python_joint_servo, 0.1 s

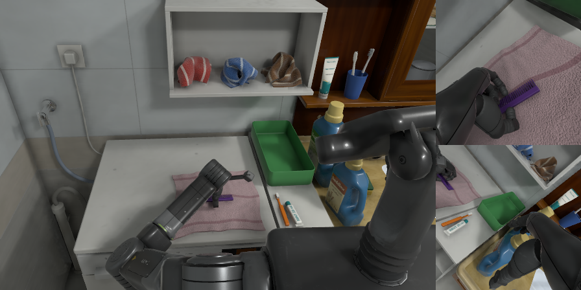R joints 68 67 -39 133 76 -80 34, 400 -219 242, 13 6 -99, 89 43 15, 96, tips 15 -12 123, 21 106 124, 4 106 125, -13 107 122, -28 104 102. L joints 43 34 -43 103 26 -83 47, 533 190 5, -1 0 -100, -100 -7 1, 13, tips 17 -27 106, 17 -66 108, 6 -44 64, -10 -42 57, -22 -42 52. Torso joints 293. Base. Camera -252 249 786, 81 -7 -58, -6 -100 3
right.servo_j([1.182, 1.176, -0.673, 2.316, 1.329, -1.396, 0.601])
right.gripper.move(0.096)
right.move_thumb(0.015, -0.012, 0.123)
right.move_index(0.021, 0.106, 0.124)
right.move_middle(0.004, 0.106, 0.125)
right.move_ring(-0.013, 0.107, 0.122)
right.move_little(-0.028, 0.104, 0.102)
left.servo_j([0.744, 0.598, -0.758, 1.795, 0.446, -1.450, 0.817])
left.gripper.move(0.013)
left.move_thumb(0.017, -0.027, 0.106)
left.move_index(0.017, -0.066, 0.108)
left.move_middle(0.006, -0.044, 0.064)
left.move_ring(-0.010, -0.042, 0.057)
left.move_little(-0.022, -0.042, 0.052)
torso.move(0.293)
base.move(0.000, 0.000, 0.000)

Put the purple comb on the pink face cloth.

left.servo_j([0.739, 0.599, -0.759, 1.795, 0.444, -1.445, 0.818])
left.gripper.move(0.000)
left.move_thumb(0.017, -0.029, 0.105)
left.move_index(0.017, -0.062, 0.106)
left.move_ring(-0.010, -0.041, 0.058)
